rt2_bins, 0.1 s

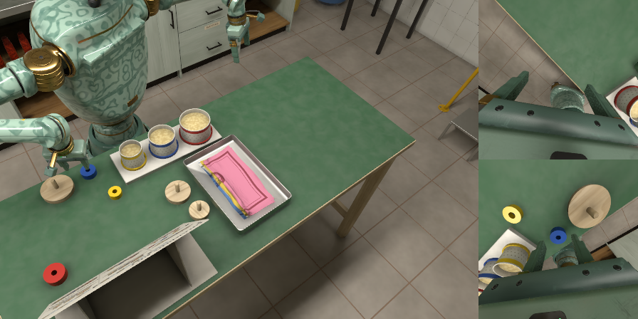R 258 -375 947, -10 14 -99, -81 -59 0, 50. L 450 330 1016, 18 3 -98, 17 -99 0, 110. Base. Camera 997 -743 1905, -26 54 -80, 87 49 5

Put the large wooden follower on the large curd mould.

0 122 121 127 128 128 128 145 128 128 128 128 128 128 0 128 128 128
